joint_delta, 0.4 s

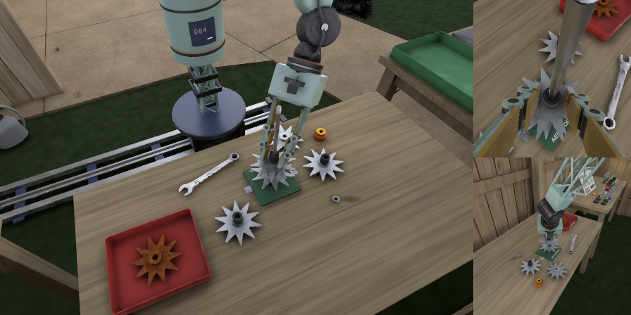R joints -6 53 97 -67 30 -58, 948 -61 130, 30 -44 -85, -82 -57 0, 43. Torso joints 164. Camera 1362 -327 741, -58 21 -79, 39 92 -4

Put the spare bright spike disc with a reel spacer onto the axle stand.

R500500499503500497515
